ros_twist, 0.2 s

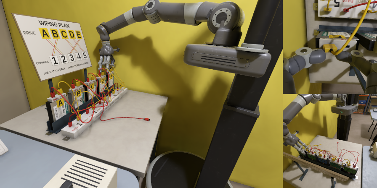R 777 7 191, -14 -7 -99, -33 94 -2, 16, tips 0 -19 156, 30 94 176, 0 20 162, -30 95 177. Base. Camera -53 755 454, 52 -76 -39, -80 -59 8

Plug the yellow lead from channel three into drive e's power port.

twist: {linear: {x: -0.002, y: 0.001, z: -0.006}, angular: {x: 0.00, y: 0.00, z: 0.00}}
gripper: {position: 0.001}
thumb: {thumb_x: 0.000, thumb_y: 0.005, thumb_z: -0.003}
index: {index_x: 0.000, index_y: 0.000, index_z: 0.000}
middle: {middle_x: 0.000, middle_y: 0.006, middle_z: 0.009}
ring: {ring_x: 0.000, ring_y: 0.000, ring_z: 0.000}
cmd_vel: {linear: {x: 0.000, y: 0.000}, angular: {z: 0.00}}
